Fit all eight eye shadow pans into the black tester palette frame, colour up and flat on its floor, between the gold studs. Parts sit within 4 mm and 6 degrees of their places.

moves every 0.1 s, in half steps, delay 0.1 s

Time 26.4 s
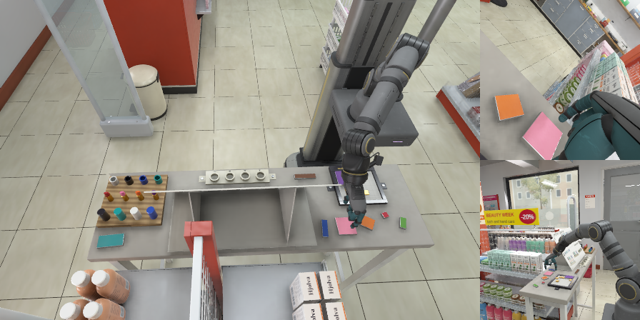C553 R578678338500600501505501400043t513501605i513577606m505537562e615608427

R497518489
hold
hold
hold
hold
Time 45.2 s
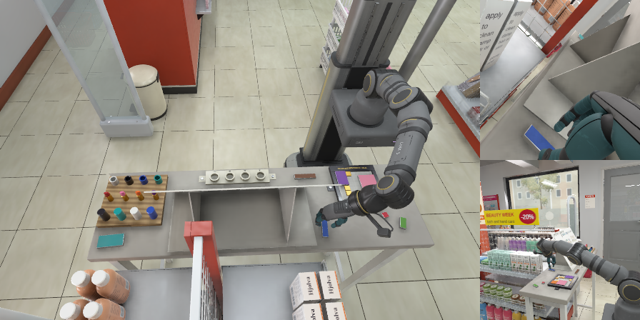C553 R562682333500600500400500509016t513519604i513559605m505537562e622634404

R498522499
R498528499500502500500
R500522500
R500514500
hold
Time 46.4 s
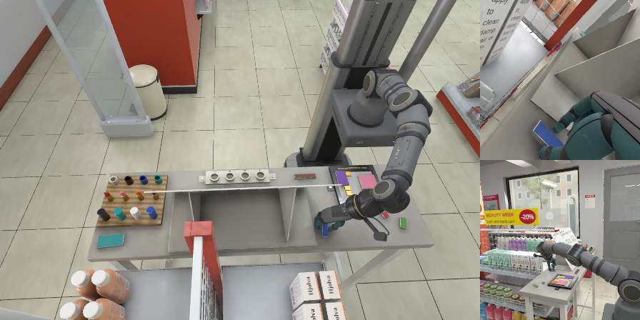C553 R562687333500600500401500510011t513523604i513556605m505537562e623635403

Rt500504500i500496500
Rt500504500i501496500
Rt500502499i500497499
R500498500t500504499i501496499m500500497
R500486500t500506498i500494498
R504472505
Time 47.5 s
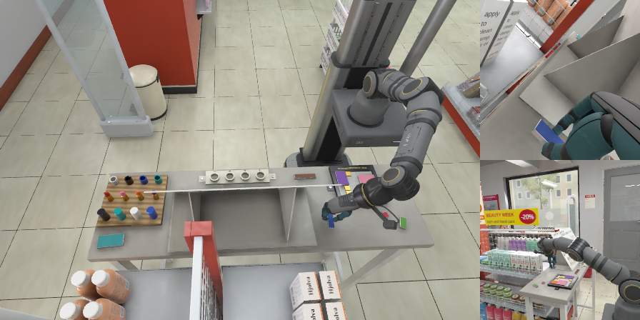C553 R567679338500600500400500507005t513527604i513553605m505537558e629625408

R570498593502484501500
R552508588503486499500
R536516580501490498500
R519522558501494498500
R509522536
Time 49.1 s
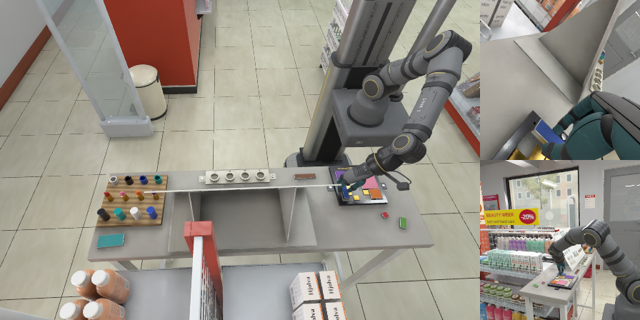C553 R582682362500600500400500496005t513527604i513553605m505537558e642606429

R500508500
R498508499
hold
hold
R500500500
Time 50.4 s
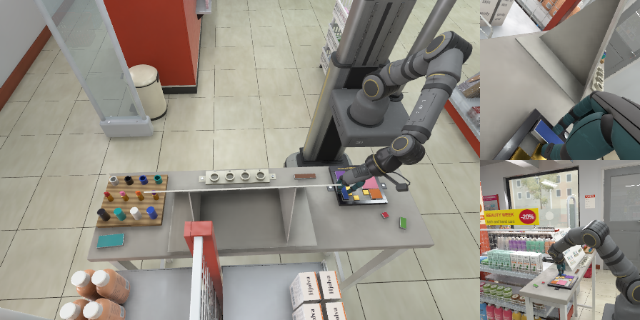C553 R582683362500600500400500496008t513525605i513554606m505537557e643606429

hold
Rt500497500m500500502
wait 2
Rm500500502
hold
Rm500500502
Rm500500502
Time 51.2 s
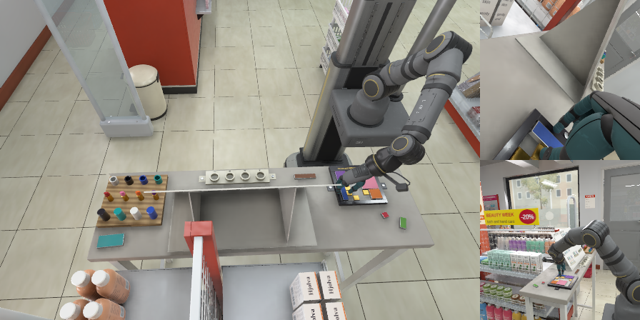C553 R582683362500600500400500496013t512521605i513557606m506537561e643606429

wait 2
R496486502t500495500i500505500
R492470509t500490500i500510500
R479462527t500485500i500515500
R462466547t500483500i500517500
R444480569t500481500i500518500
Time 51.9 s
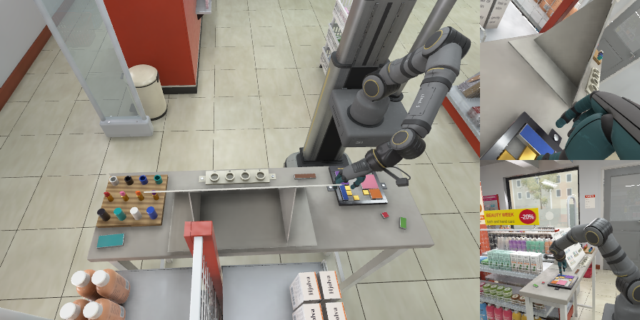C553 R580679364500600500400500496030t512510605i513569606m506537562e642604431

R432490578t500484499i500514499
R419496573500498500500i500508499
R409500555i500503499
R407504526
R415512505
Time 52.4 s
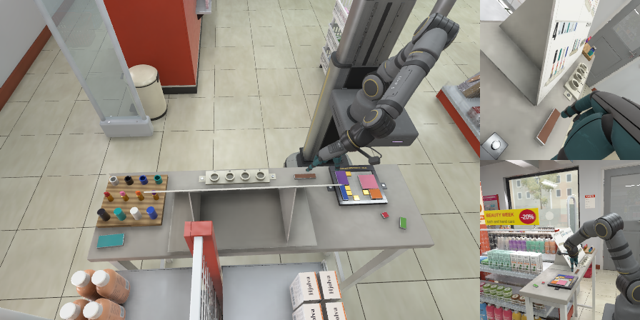C553 R563677379500600500400500495057t512492604i513586605m506537562e635599440

R441522493
R466530494
R486524496
hold
hold
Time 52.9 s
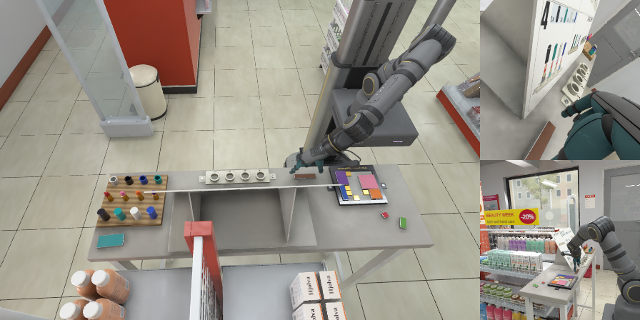C553 R553682378500600500400500495057t512492604i513587605m506537562e631603432

hold
R501512498
R501522498500498500500
R498528499
R498524499
R499516502
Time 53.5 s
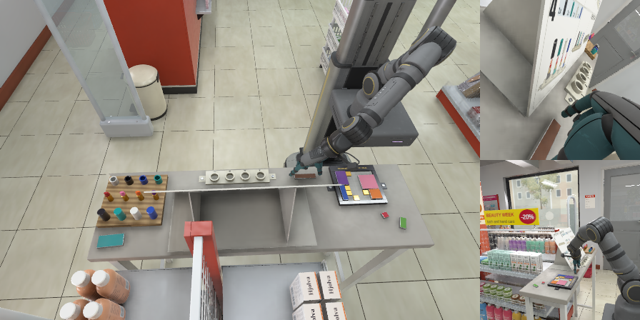C553 R553685378500600500400500494057t512492604i513587605m506537562e631604430

R500508500
hold
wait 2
Rt500505501i500495501
Rt500507501i500493501
hold
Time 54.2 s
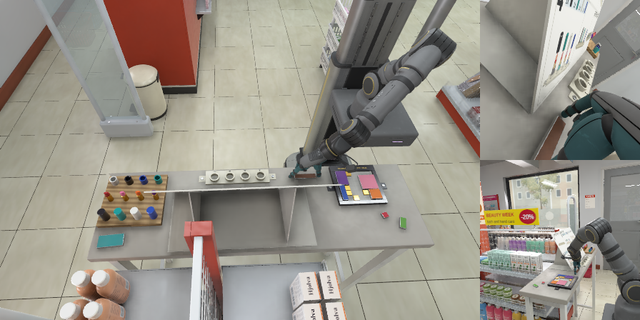C553 R553687378500600500400500494056t512492604i513585605m506537562e631605429

Rt500504500i500495500
Rt500503500i500496500
Rt500502500i500498500
R500496500t500504501i500497501m500500498
R500486500t500505501i500495501m500500497
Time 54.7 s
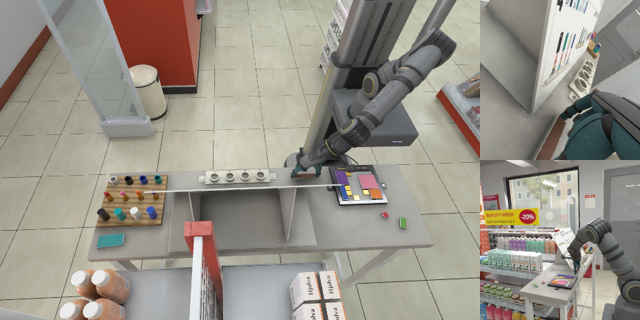C553 R553687378500600500400500494047t512498605i513579605m506537562e631605429

R503472499
R516454500m500500497
R538446502
R572454504m500500498
R602472505
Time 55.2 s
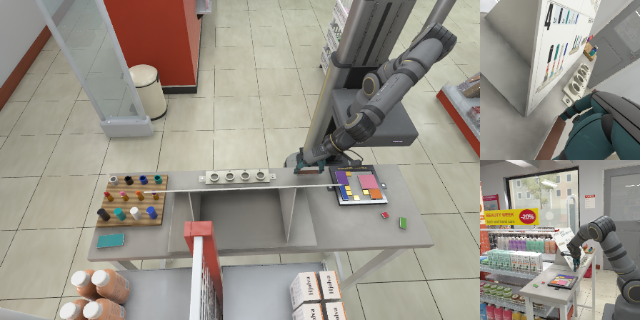C553 R556680378500600500400500494047t512499605i513579606m506537558e632602434

R621488505
R628496505
R628504505
R624508507
R608516507
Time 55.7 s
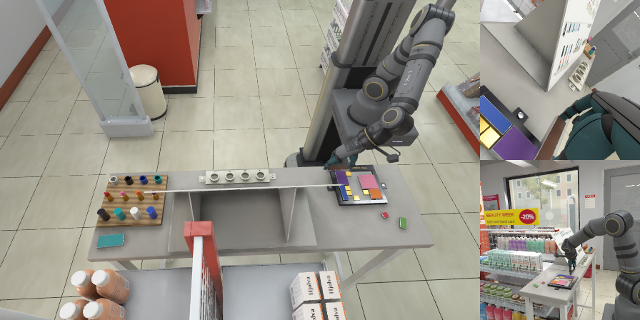C553 R581676379499600500400499494047t512499605i513579606m506537557e634596450

R590522505
R566524503
R546522502
hold
R509506501
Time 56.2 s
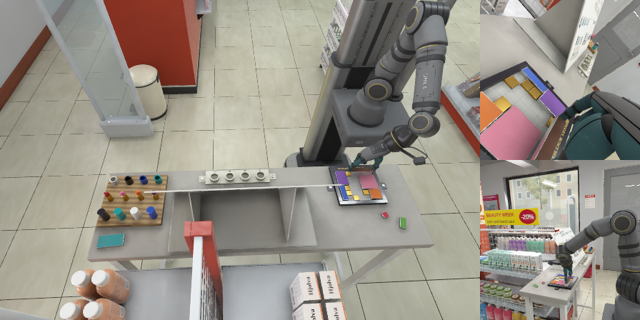C553 R599681381499600500400499494047t512499605i513579606m506537557e632596453

hold
hold
hold
R500502500
R500506500
R500508500
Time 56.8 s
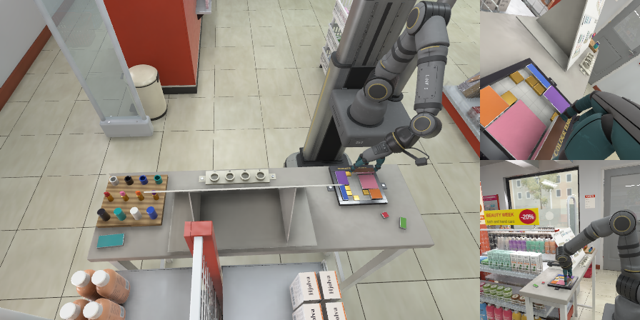C553 R600681381500600500400500494047t512499605i513579606m506537557e633596453

R500510500
R498510499
R498508499
hold
hold
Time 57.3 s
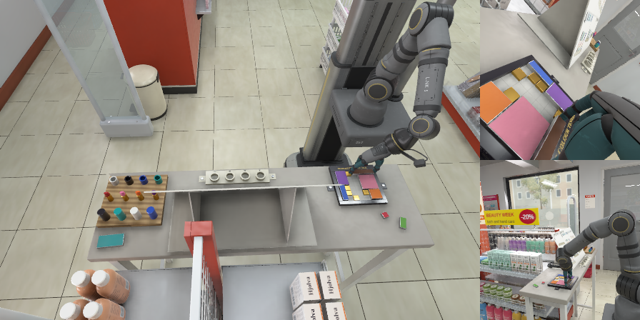C553 R600684381500600500400500494047t512499605i513579606m506537557e635596452

hold
Rt500502500i500498500
Rt500501500i500500501
Rt500499500i500501500
Rt500498500i500501500
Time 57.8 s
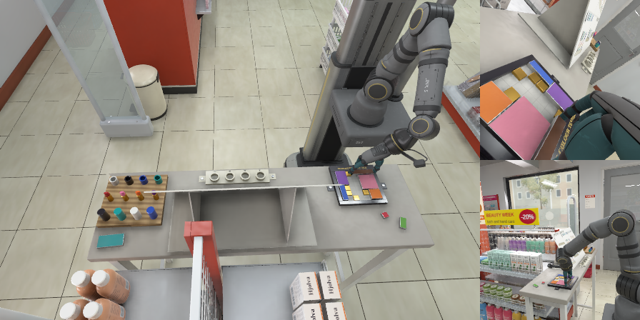C553 R601684381500600500400500494048t512498605i512580606m506537557e635596452

Rt500497500i500502500
hold
hold
hold
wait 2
R500486496t500505500i500498500m500500505
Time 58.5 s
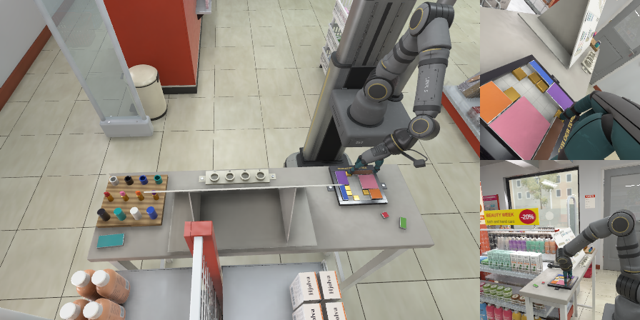C553 R600684381500600500400500494052t512495605i512582606m506537557e635596452

R503470488500498500500t500510500i500492500
R507462465500494500500t500511499i500492499
R513466440500488500500t500509499i500492499
R519476414500484500500t500510500i500492500
R524488395500480500500t500511500i500489500
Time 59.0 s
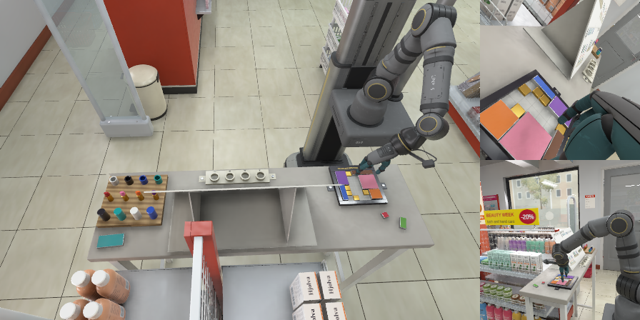C553 R602678374500600500401500490034t512507604i512572605m506537562e636596451

R525496384500478500500t500511500i500488500
R525502384500478500500t501506499i501493499
R524510395500480500500t502519496i503481495m500500498
R519516411498484499500t500501500i500498500m500500501
R512524437498488499500t500503500i500495500m499500500
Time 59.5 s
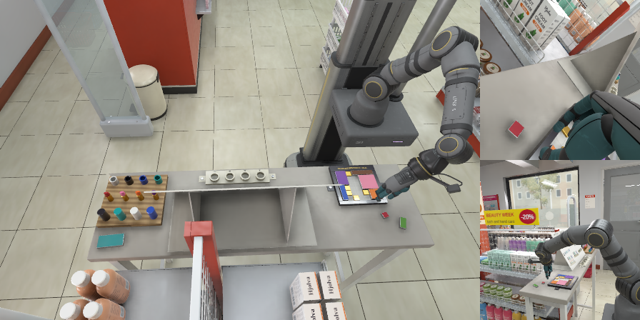C553 R608678351499600501403500475007t514525603i514553603m506537561e648605434

R507528462t499493502i498507502m500500501
R503522483
hold
Rt500499500i500502500
hold
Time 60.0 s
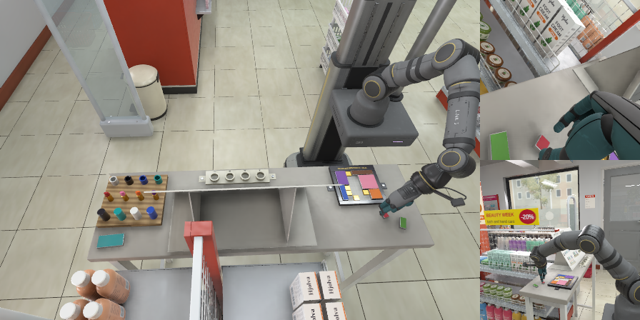C553 R609682344500600500404500471015t513520605i513558605m506537562e650610427

hold
R498512499
R498522499
R497528501
R499524502500498500500
hold
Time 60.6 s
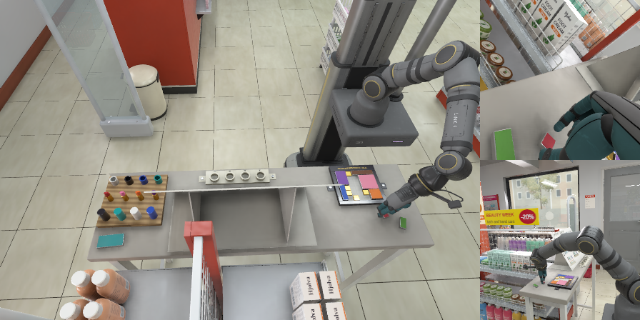C553 R609685344500600500404500471015t513520604i513559605m506537562e650611426

R500506500
hold
R498500499
hold
hold
hold
R498498499
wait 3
Rt500503500i500498500
Rt500505500i500496500
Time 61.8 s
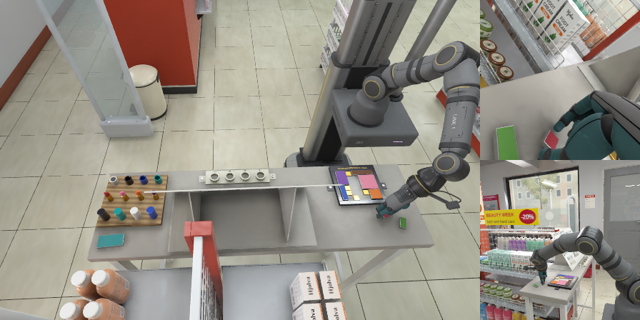C553 R609687344500600500404500470015t513520604i513559605m506537562e650611425

Rt500505500
Rt500505500i500496500
Rt500504500i500496500
Rt500504500i500496500
Rt500501500i500499500
Rt500504499i500496499m500500499
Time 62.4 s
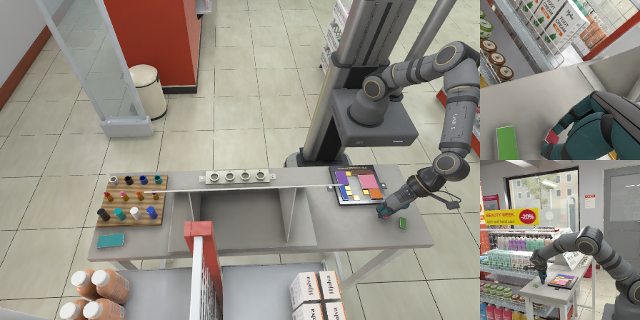C553 R609687344500600500404500470006t513526605i513554606m506537562e650611425

R500498500m500500497
R500486500t500506499i501494499
R497472501500496500500t500505499m500500497
R493464503500482500500m500500497
R489466507500468500500
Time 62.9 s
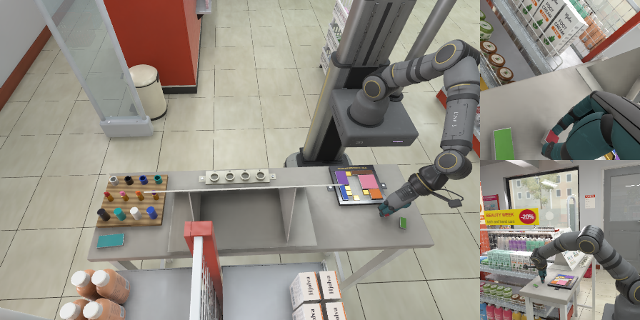C553 R609684344500600500405500469005t513527605i513553606m506537559e650610426

R483472509500458500500
R479476511500454500500
R474482512500454500500
R472486516500454500500
R469492516500454500500
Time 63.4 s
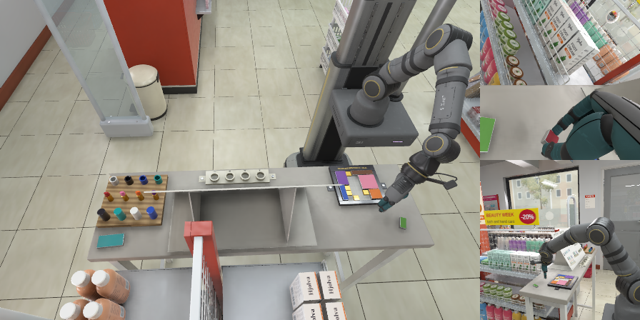C553 R605678346500600500419500441005t513527605i513553606m506537557e643603434

R471494517500452500500
R471496517500454500500
R471498517500454500500
R472502516501454498500
R469502516501452498500
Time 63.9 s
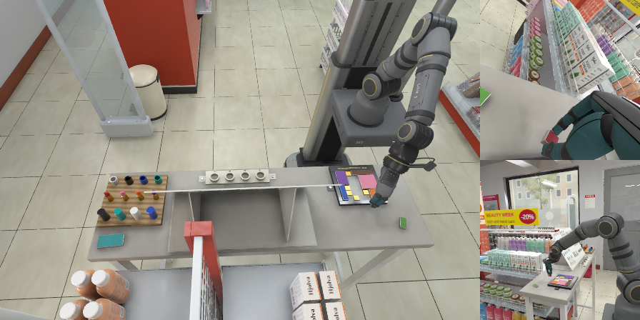C553 R599677350499600500445500417005t513527605i513553606m506537557e634599441

R469502516500452500500
R469502516500454500500
R470504515500454500500
R472506516500452500500
R472508516500452500500
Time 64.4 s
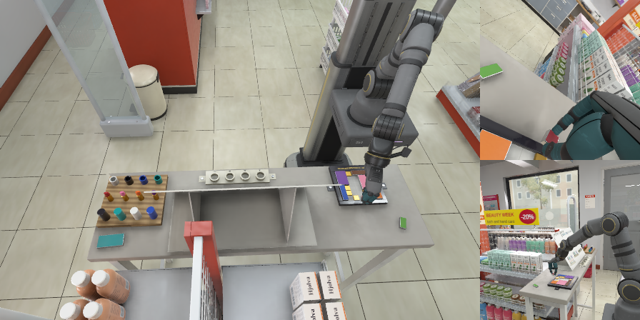C553 R593678354500600501477500403005t512527605i513553606m506537557e626598444

R473510514498454499500
R473512514498464499500
R474514512500476500500
R483510509500488500500
R491506504
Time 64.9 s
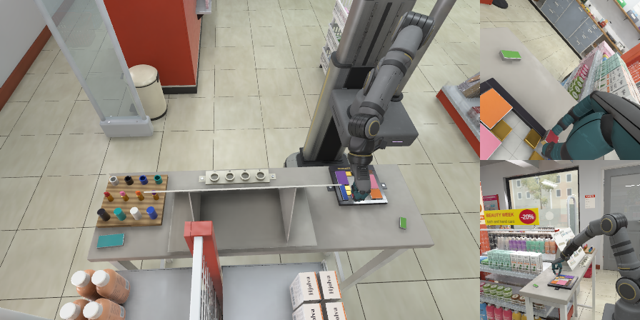C553 R587681357500600500504500400005t512527605i513553606m506537557e620599443

R497502501500498500500
hold
hold
R500502500500504500500
R501504503500506500500t501505498
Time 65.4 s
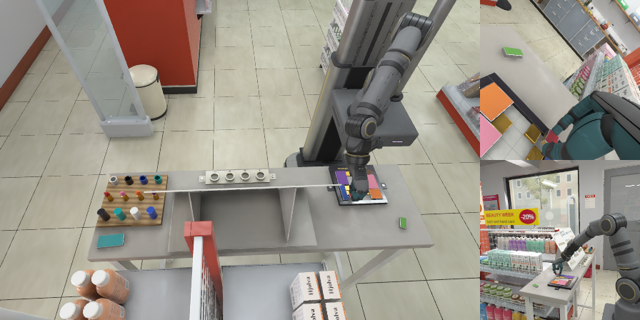C553 R586681357500600500506500400005t512527605i513553606m506537557e619599442

R501508503
R500508500
R498510499
R498510499
hold
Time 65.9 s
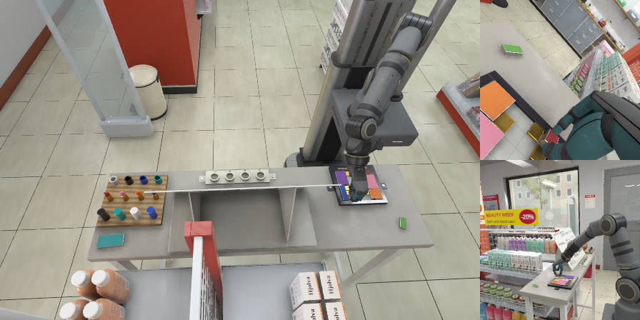C553 R586683357500600500503500400005t513527604i513553606m506537557e619599442

hold
hold
Rt500502499i500498499
Rt500499500i500499500
Ri500501500
Rt500499500i500502500
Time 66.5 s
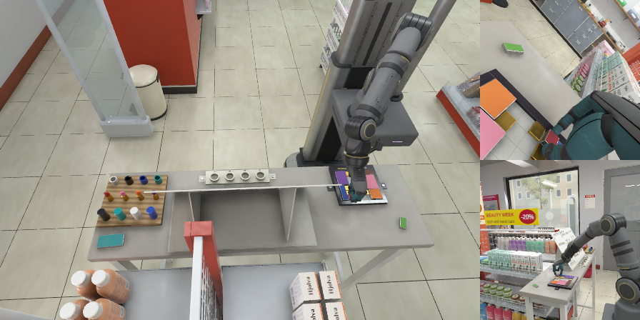C553 R586683357500600500503500400007t513525604i513553606m506537557e619599442

Rt500498500i500503500
Rt500497500i500504500
Rt500497500i500505500
Ri500505500
Ri500505500
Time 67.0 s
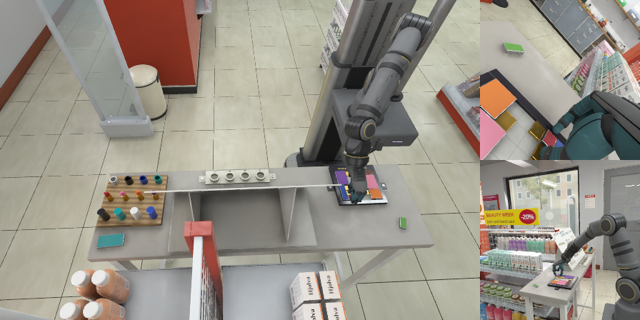C553 R586684357500600500503500400012t512522604i513557605m506537557e619599442

hold
hold
Rm500500501
Ri500499500m500500502
Ri500498500
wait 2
R505482496500498500500t500498500i499500500m500500502
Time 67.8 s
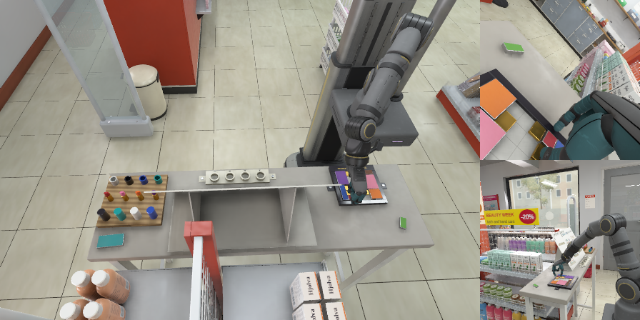C553 R586684357500600500503500400014t512522604i513559605m506537559e619599442

R511466493500492500500m500500503
R524460487500480500500
R532470482502466501500
R539482477502458501500
R543490475500454500500
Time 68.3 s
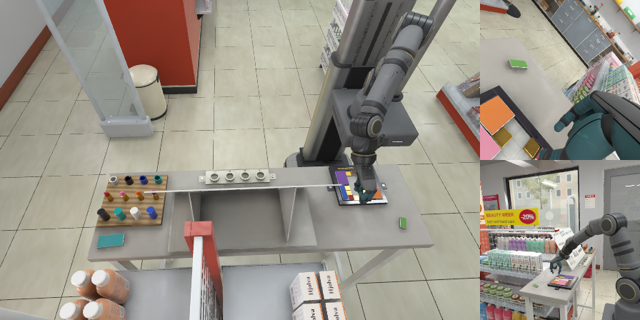C553 R591678355499600500517500401016t512520604i512559605m506537562e620599442

R544496473500454500500
R547498472500454500500
R547500472501454498500
R547500472501454498500
R544500473500454500500
